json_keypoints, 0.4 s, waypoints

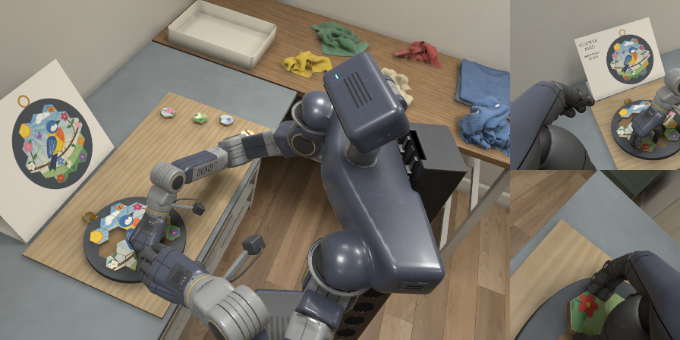R 467 -1 39, 0 1 -100, 37 93 1, 44, tips 15 15 125, 24 74 125, 7 74 125, -10 42 57, -22 41 52. L 377 217 384, -2 -50 -87, -89 41 -21, 96, tips 15 12 123, 21 -106 124, 4 -106 125, -13 -107 122, -28 -104 102. Base. Camera 345 646 1122, -11 -67 -73, -99 2 13
{"right": {"points": [466.9, -2.3, 158.5, 455.3, -31.1, 38.2, 479.3, 28.7, 38.9], "thumb": [15.3, 14.6, 124.8], "index": [23.7, 74.1, 125.5], "middle": [6.5, 73.9, 125.5], "ring": [-9.7, 42.4, 57.0], "little": [-21.8, 41.2, 52.1]}, "left": {"points": [379.6, 276.8, 488.3, 325.5, 240.3, 372.1, 428.5, 193.0, 396.9], "thumb": [15.0, 12.0, 123.1], "index": [21.1, -105.7, 124.2], "middle": [4.0, -106.2, 125.3], "ring": [-12.5, -106.9, 121.5], "little": [-28.1, -104.4, 102.2]}, "base": [0.0, 0.0, 0.000]}

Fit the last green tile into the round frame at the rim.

{"right": {"points": [466.9, -2.1, 166.0, 453.9, -34.3, 45.7, 480.5, 32.3, 46.4], "thumb": [15.1, 10.3, 124.8], "index": [23.7, 78.6, 125.5], "middle": [6.5, 78.2, 125.5], "ring": [-9.8, 41.7, 57.6], "little": [-21.3, 40.4, 52.9]}, "left": {"points": [379.6, 276.4, 488.5, 325.5, 240.0, 372.2, 428.5, 192.7, 397.0]}, "base": [-0.5, -0.1, 0.000]}
